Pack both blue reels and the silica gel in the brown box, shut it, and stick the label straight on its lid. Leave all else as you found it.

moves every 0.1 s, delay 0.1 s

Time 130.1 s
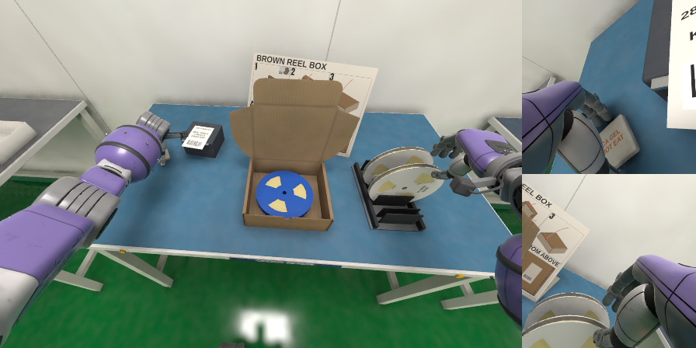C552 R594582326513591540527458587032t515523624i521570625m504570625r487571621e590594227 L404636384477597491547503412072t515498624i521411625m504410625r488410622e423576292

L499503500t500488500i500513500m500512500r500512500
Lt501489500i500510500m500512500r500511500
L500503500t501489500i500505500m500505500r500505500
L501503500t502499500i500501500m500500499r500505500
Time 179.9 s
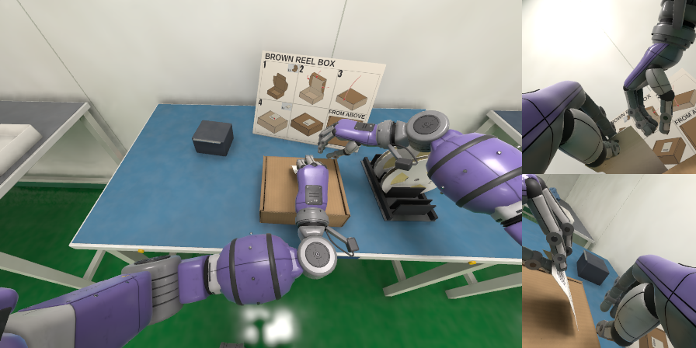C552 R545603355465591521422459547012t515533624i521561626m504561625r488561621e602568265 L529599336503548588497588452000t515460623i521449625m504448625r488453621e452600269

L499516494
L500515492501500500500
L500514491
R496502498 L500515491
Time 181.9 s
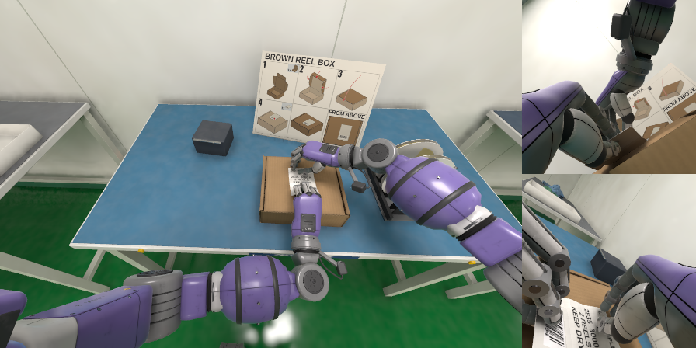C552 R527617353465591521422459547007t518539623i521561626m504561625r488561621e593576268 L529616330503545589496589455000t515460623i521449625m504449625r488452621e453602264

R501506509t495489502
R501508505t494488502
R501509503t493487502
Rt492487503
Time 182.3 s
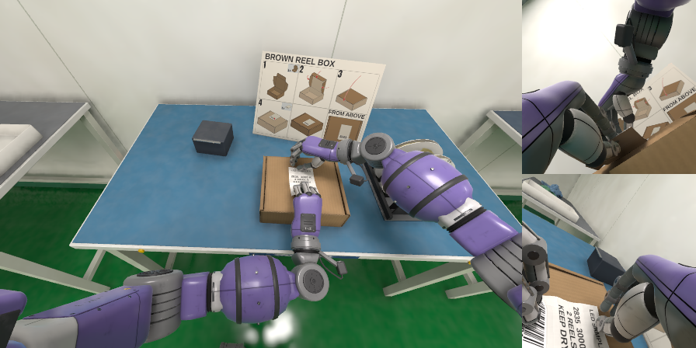C552 R527617356465591521422459547007t519538623i521561626m504561625r488561621e592576269 L529616330503545589496589455000t515460623i521449625m504449625r488453621e453602265

Rt491485503 Lt501492498m500504498
Rt490484503
Rt489484503
Rt488483503 L500500501t501494498i500505498
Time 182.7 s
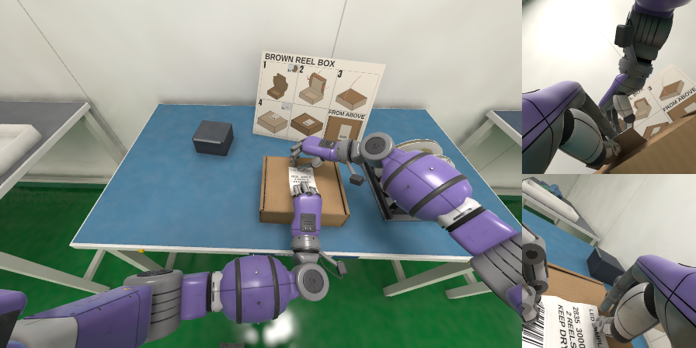C552 R527617356465591521422459547008t519538623i521561626m504561625r488561621e591576270 L529616330503545589496589455000t515460624i521449625m504448625r488453621e453602265

Rt488482503 L500498502498500500500t500498499i500502499m500501499
Rt487481502 L500496503496500500500t500501500i500499500m500499500r500499500
L501496504494500500500t500501500i500498500m500498500r500498500
Rt487480502 L501497504493500501500t500502500i500498500m500498500r500497500
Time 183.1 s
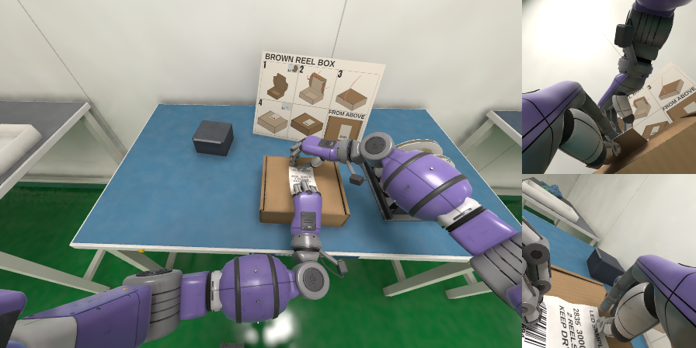C552 R527617356465591521422459547008t517537624i521561626m504561625r488561621e591576270 L529615331503547588496588453000t516461624i521448625m504448625r488453621e452602265

Rt487479502 L500497504490500501500t500503500i500497500m500497500r500497500
L500498504486500501500t500506500i500493500m500493500r500493500
Rt487478501 L500499503482500501500t500509500i500492500m500492500r500493500
Rt486478501 L501499501481500501500t499509500m500494501r500492500e502500501
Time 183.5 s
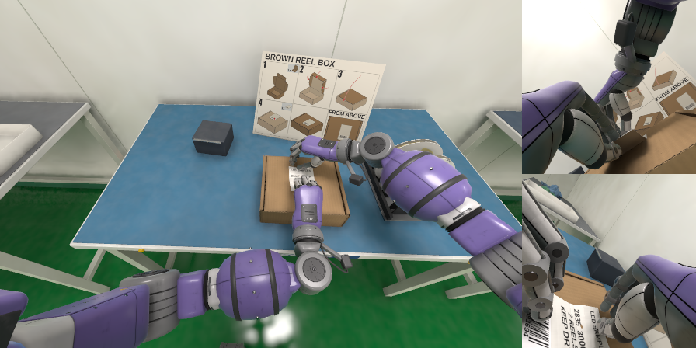C552 R527617356465591521422459547009t516537624i521561626m504561625r488561621e591576270 L529614332503560580496580440005t516464624i521444625m504444625r488448621e452602265

Rt486477501 L501498498481500501500t499507500r500492501
L501497494483500501500
Rt487477502 L501496488487500500500t499505500
R504511500 L501496484492501500500
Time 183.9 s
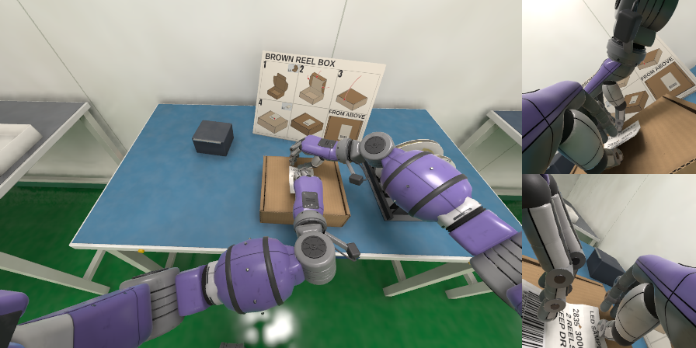C552 R527617356465591521422459547011t513535623i521561626m504561625r488561621e592576269 L529614330502580560495560420018t515471624i521438625m504438625r488438622e454602264

Rt491477502 L499498488496500500500t500498501
L500499493497500500500t500495501
Rt494477502 L501499497t500495500
Rt495477502
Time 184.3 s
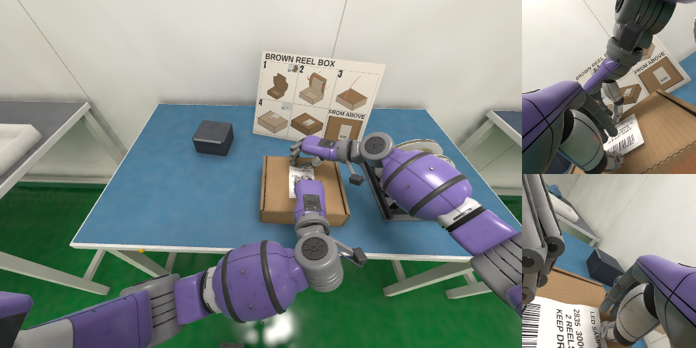C552 R527617356465591522422459547011t511535623i521561626m504561625r488561621e592576270 L529613325502584555495555416017t515470625i521438625m504438626r488437622e454603262

hold
Rt496476502
Rt496476503
R503511500t497476503 Lr499500500
Rt497476503 L501501502
Rt498476503
L501501502
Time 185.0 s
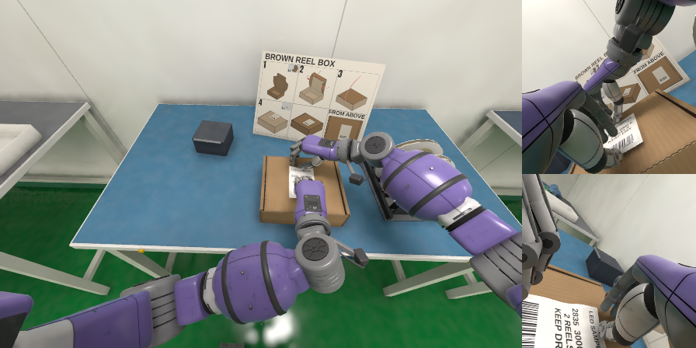C552 R527617356465591522422459547011t513535624i521561626m504561625r488561621e591576270 L529613325502584555495555416015t515469624i521438625m504438626r487437622e454603262

Rt498476503
Rt499476503
hold
R502509499t500473502i500502500m500502500r500502500 L499501498
R500504499 L497502492501500500500
R500503498t500472502m500502500 L493504483503501500500e488503493
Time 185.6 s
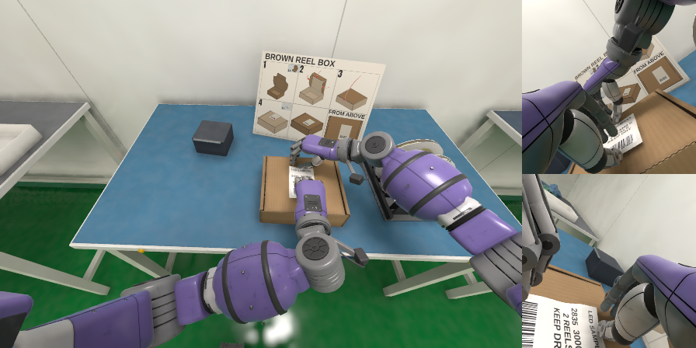C552 R527616357465591522422459547012t514534624i521561626m504561625r488561621e591576270 L529613325502584555495555416015t515469624i521438625m504438626r487438622e454603262

R501507496e503499498 L490506473504502500500e481504488
R502509495t501479501 L487508468505502499500e479504483
Rt501481501 L487510467505502499500e478504480
R502510495t502481502 L489515473505502499500e480502484
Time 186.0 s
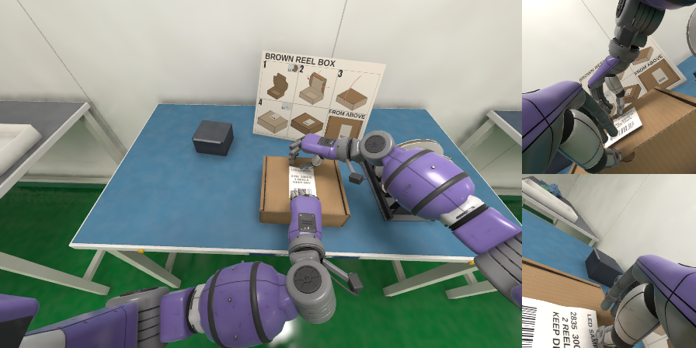C552 R526616356465591522422459547021t513527625i521563626m504563625r488563621e592575270 L525615314504581559493559420015t515469624i521438625m504438626r487437622e447605257

R501510493t503482502 L493522484505502499500
R501509488t504483502 L497524497505502499500
R501509482t505483502 L499523506504502500500
R500509477t506484502 L500517509
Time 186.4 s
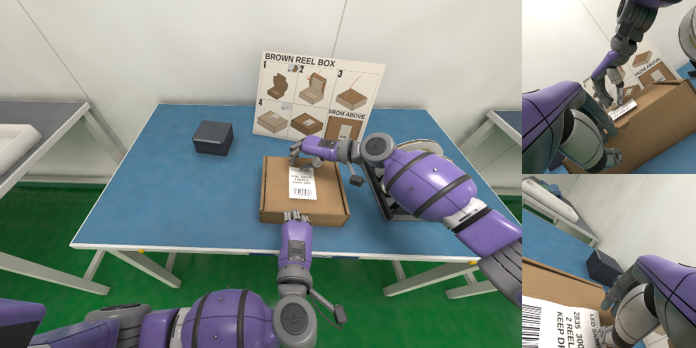C552 R527616353466591522422459547020t511528625i521563626m504563625r488563621e595575267 L521624308507575566491566425015t515469624i521438625m504438626r487437622e440605252

R499509475t507485502 L501509509501501500500
R499509475t508486502 L501504506
R498509475t508487502 L500502504500500500500m500498500
R498510475t508487502 L500501503
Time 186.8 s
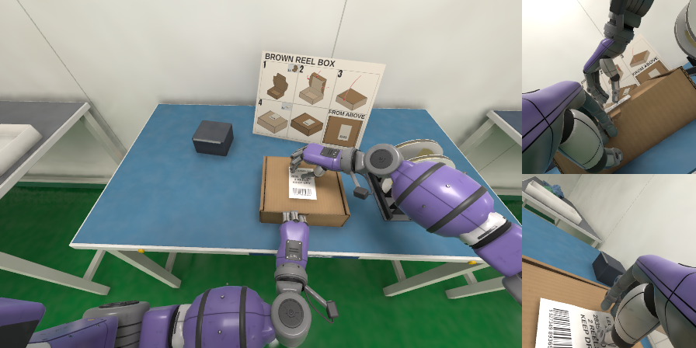C552 R526616346466591523422459547020t512528625i521563626m504563625r488563621e599575262 L521628310508574567490567427014t515469624i521438625m504441625r487437622e440605253

R498510474t509487502 Lm499496501
R498509475t508487502 Lm499494502
R498508475t506488501
R499508481t505489501 Lm500493502
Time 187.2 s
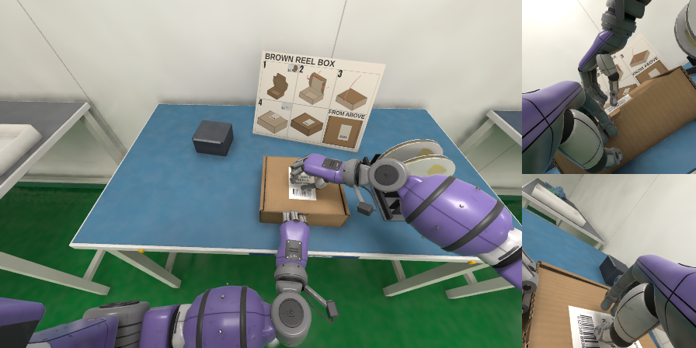C552 R526616337466591523422459547019t516529625i521563626m504563625r488563621e603574256 L522628310508574567491567427014t515469624i521438625m504441624r487437622e440605253

R500507491 L499500501
R500507504 L499500500m500492502
R500506514t503489502e493502511 L500500499m499493502
R500507520t500491501e490503514 L500500498m499494502
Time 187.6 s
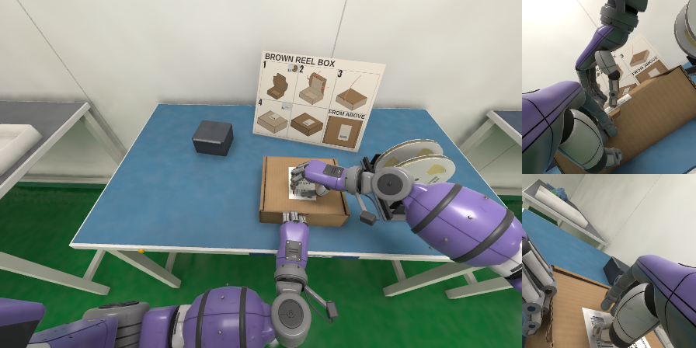C552 R526616333465591522422459547020t520528625i521563626m504563625r488563621e604574254 L521628310508574567491567427015t515469624i521438625m504439624r487437622e439605252

R501508523t497493501e488505515 Lm500496502
R502508525t495494501 L500500499m500502500
R502507525t493494502 Lm501504499
R502506524t492494502 Lm500505498
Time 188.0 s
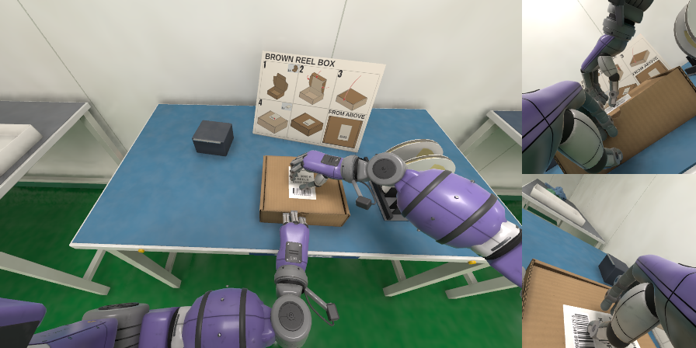C552 R526616342465591521422460547019t525528624i521563626m504563625r488563621e601574260 L521628309508574567491567426018t515469624i521438625m504433627r487437622e440605252

R502507524t490494502 L500501501m500503499
R502507524t488493501
R502507524t486493501
R502506520t485492501
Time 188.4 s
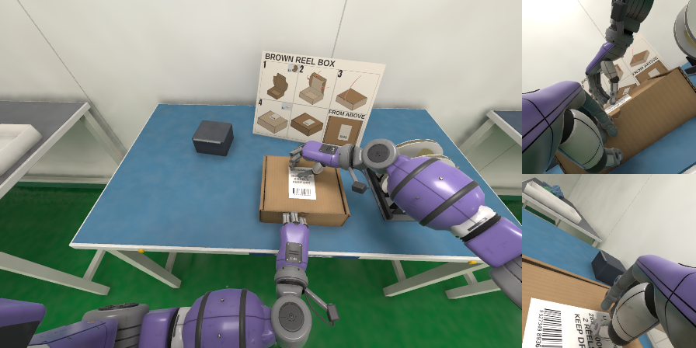C552 R526616351465591521422459547016t522532624i521563626m504563625r488563621e595575267 L521628309508574567491567426016t515469624i521438625m504438625r487437622e440605252

R501506514t486491501
R501506508
R502507504
Rt493489501
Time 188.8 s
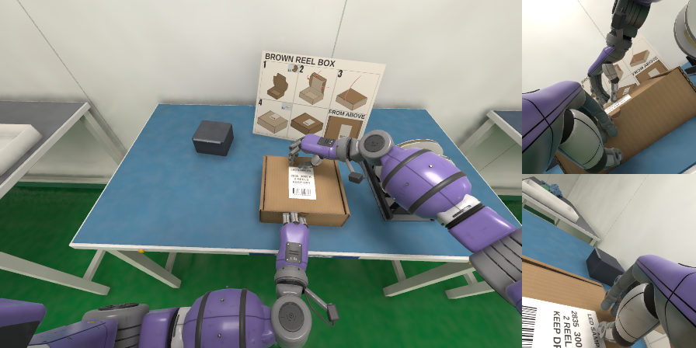C552 R526616357465591521422459547014t512533624i521563626m504563625r488563621e591575271 L521628309508574567491567426016t515469624i521438625m504438625r487437622e440605252

Rt494489501
Rt494488501
R502504501t495488502 L498499500
R502499501t495487502 L496497497
R506492499t496486502i500501500m500501500r500501500 L489493495499500500500
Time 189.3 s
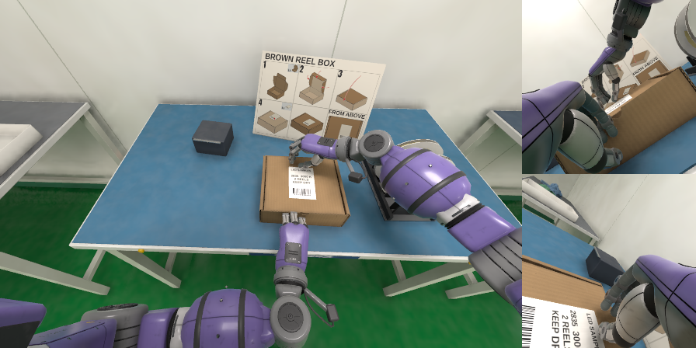C552 R527616357465591521422459547017t511531624i521563626m504563625r488563621e591575270 L521627308508574567491567426016t515469624i521438625m504438625r487437622e439605251

R512484495t499488501 L479487494498500500500e478496500
R521478490t502492500i500505500m500505500r500505500 L468481498496500501500e468492503
R530477485t505503500 L460478505494500501500e462487505
R538480481t505505499i500505500m500505500r500505500 L457477513493500501500t500502500i500498500m500498500r500498500e460483508
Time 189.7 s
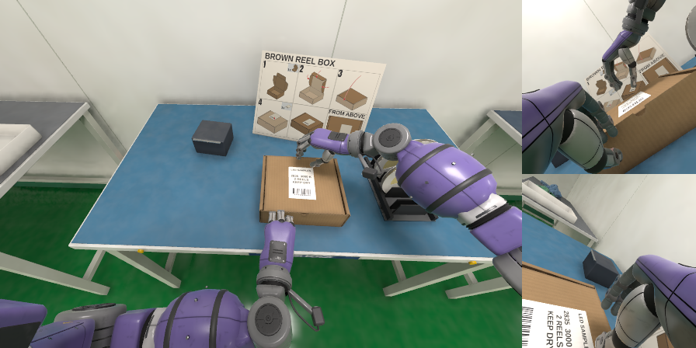C552 R533609354466591521422460547032t510519625i521566626m504566625r488566621e596572268 L511621307508577563490564424016t515469624i521438625m504438625r487437622e431604251

R545482478t504503499i500505500m500505500r500505500 L456478520493500501500e459480512
R546484477t502499499i500505500m500505500r500505500 L458482525493499501500t500506500i500494500m500494500r500494500e462477514
R544485478t501494500i500506500m500506500r500507500 L460485531494499501500t500506500i500493500m500494500r500493500e465474516
R537486482t500496500i500504500m500504500r500504500 L462486536495500501500i500495500r500495500e466471517
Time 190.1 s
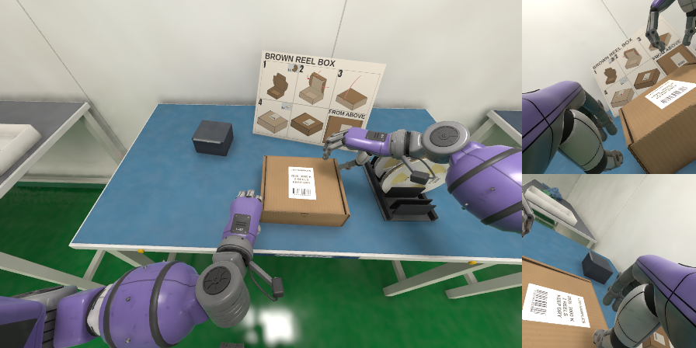C552 R551601345466591522422459547035t515522624i521572626m504572625r488572621e607567257 L492613316507583555490555417023t515472624i521434625m504434625r487433622e414596256

R524492488t500496500i500504500m500504500r500504500 L466489536496500500500t500508500i500492500m500492500r500492500e470472515
R514495494 L471490531497500500500t500504500i500496500m500496500r500496500e476475512
R507499497 L479493522t500507500i500494500m500494500r500494500e484482508
R502501499 L488497512499500501500e492490504
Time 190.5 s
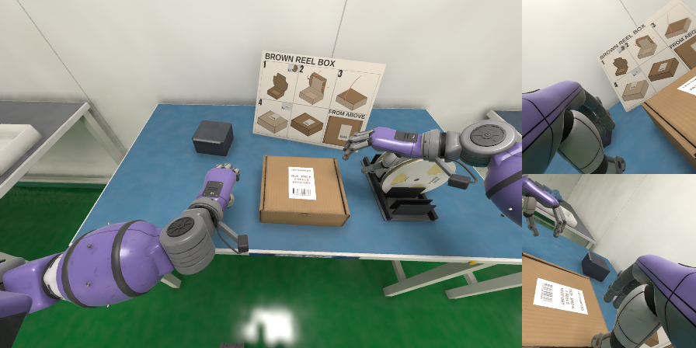C552 R561598340466591522422459547044t515517624i521577626m504577625r488577621e613562250 L479608329507586550489550414038t515479624i521427625m504427625r487426622e401584262

hold
hold
L500500500
L500500500
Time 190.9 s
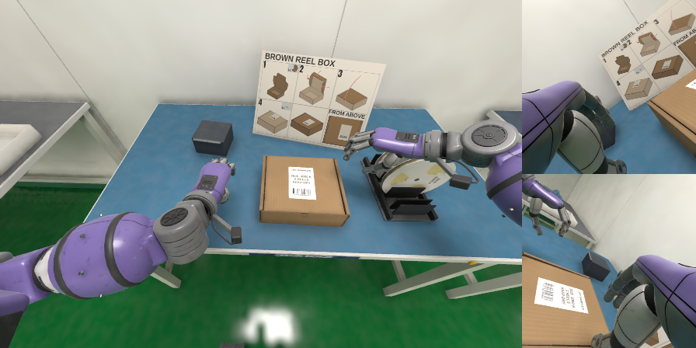C552 R561598340465591521422459547045t515517624i521577626m504577625r488577621e613562250 L477608331506587550489550414045t515483624i522423625m504423625r487423622e398581263

hold
hold
hold
hold
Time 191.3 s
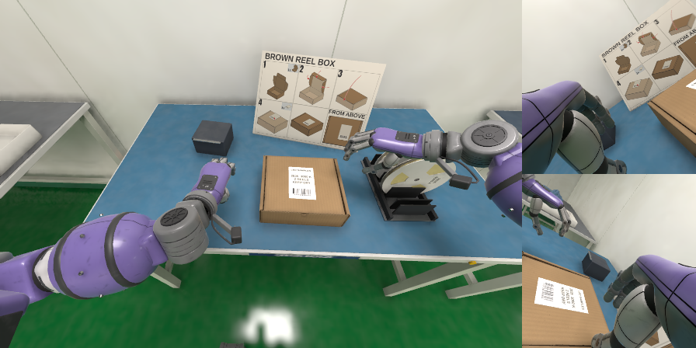C552 R561598340465591521422459547045t515517624i521577626m504577625r488577621e613562250 L477608331506587550489550414045t515483624i522423625m504423625r487423622e399581263

hold
hold
hold
hold
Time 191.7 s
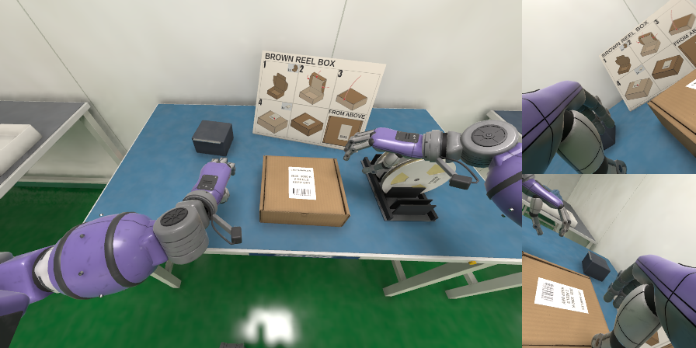C552 R561598340465591521422459547045t515517624i521577626m504577625r488577621e613562250 L477608331506587550489550414045t515483624i522423625m504423625r487423622e399581263

done
